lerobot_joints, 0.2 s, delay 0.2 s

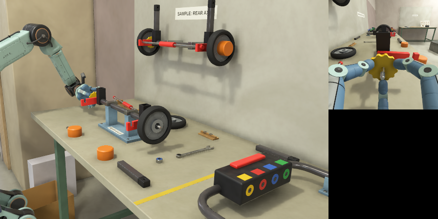R joints -17 44 96 -77 100 -88, 473 -97 101, 1 -100 -1, -87 0 -50, 41, tips 0 -27 146, 25 15 145, -26 15 145. Torso joints 157. Base. Camera -109 -1444 422, 58 77 -25, 80 -60 2
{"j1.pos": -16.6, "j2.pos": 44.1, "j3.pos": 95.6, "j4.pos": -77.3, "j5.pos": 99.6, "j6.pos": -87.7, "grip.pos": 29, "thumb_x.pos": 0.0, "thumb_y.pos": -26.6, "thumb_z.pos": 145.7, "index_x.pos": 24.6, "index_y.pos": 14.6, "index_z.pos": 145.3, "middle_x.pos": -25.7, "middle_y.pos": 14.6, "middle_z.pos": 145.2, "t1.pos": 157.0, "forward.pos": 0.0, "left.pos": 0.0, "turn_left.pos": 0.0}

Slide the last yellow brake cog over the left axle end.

{"j1.pos": -14.1, "j2.pos": 43.5, "j3.pos": 97.1, "j4.pos": -79.1, "j5.pos": 97.9, "j6.pos": -87.3, "grip.pos": 18, "thumb_x.pos": 0.0, "thumb_y.pos": -10.8, "thumb_z.pos": 139.5, "index_x.pos": 5.8, "index_y.pos": 3.4, "index_z.pos": 136.3, "middle_x.pos": -6.6, "middle_y.pos": 3.5, "middle_z.pos": 136.2, "t1.pos": 157.0, "forward.pos": -0.2, "left.pos": -0.2, "turn_left.pos": 0.0}
